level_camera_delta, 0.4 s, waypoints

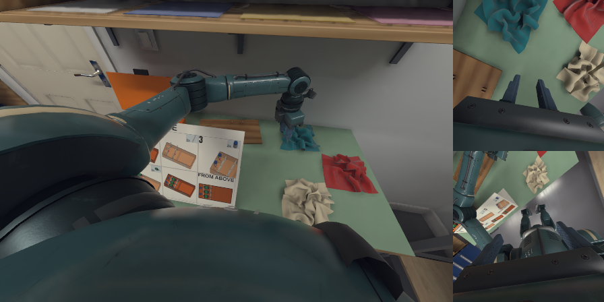R 128 -29 148, 0 100 0, 82 0 -57, 110. L 232 410 441, 16 99 4, 22 1 -98, 34. Base. Head 35 50. Camera 573, 0 77 64, 100 0 0

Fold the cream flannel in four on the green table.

R500500500 L500500499 B496442541 E499500
